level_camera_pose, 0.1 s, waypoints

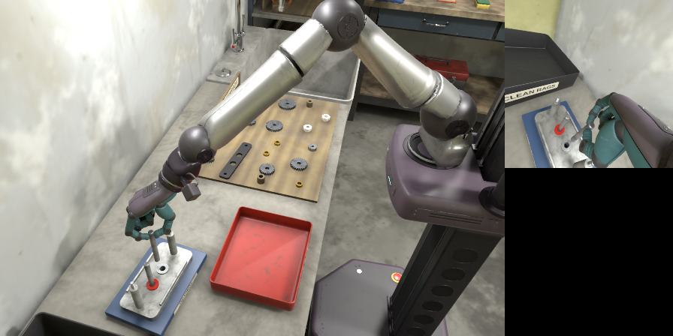R -208 690 519, -1 98 -18, -97 -5 -24, 2, tips 19 34 106, 20 56 108, 6 45 62, -10 43 56, -22 42 50. Base. Camera 1697, 1 68 73, 100 -1 0
R448672380499598482403495476002t500500500i500500500m500500500r500500500l500500500 B500500500

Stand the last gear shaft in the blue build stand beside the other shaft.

R450677379499598482403495477000t500506498i501491494m500499500r500499500l501499501
